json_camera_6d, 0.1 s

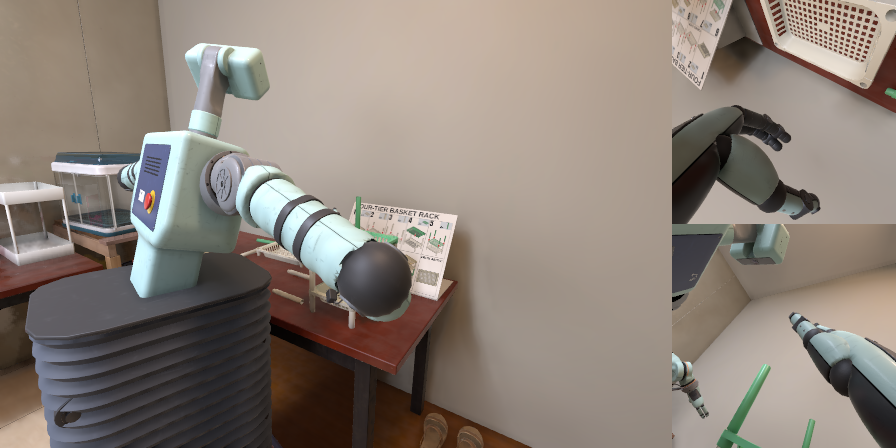R -21 55 816, -54 -1 84, 3 -100 1, 25, tips 47 87 62, 22 120 82, 4 129 86. L -349 -97 1427, 8 -4 100, -93 -35 6, 58, tips 12 -4 105, 20 -74 106, 5 -75 106. Base. Camera 1109, 2 -97 -24
{"right": {"position": [-0.021, 0.055, 0.816], "rotation": [-0.839, -0.028, -0.543, 0.028, -1.000, 0.007], "gripper": 0.025, "thumb": [0.047, 0.087, 0.062], "index": [0.022, 0.120, 0.082], "middle": [0.004, 0.129, 0.086]}, "left": {"position": [-0.349, -0.097, 1.427], "rotation": [-0.347, 0.935, 0.068, -0.935, -0.351, 0.056], "gripper": 0.058, "thumb": [0.012, -0.004, 0.105], "index": [0.020, -0.074, 0.106], "middle": [0.005, -0.075, 0.106]}, "base": [0.000, 0.000, 0.000]}

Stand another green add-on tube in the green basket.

{"right": {"position": [-0.021, 0.055, 0.816], "rotation": [-0.839, -0.028, -0.543, 0.029, -1.000, 0.007], "gripper": 0.025, "thumb": [0.047, 0.087, 0.063], "index": [0.022, 0.120, 0.082], "middle": [0.004, 0.130, 0.085]}, "left": {"position": [-0.385, -0.080, 1.435], "rotation": [-0.280, 0.958, -0.061, -0.960, -0.281, -0.007], "gripper": 0.058, "thumb": [0.012, -0.004, 0.105], "index": [0.020, -0.074, 0.106], "middle": [0.005, -0.075, 0.106]}, "base": [0.000, 0.000, 0.000]}
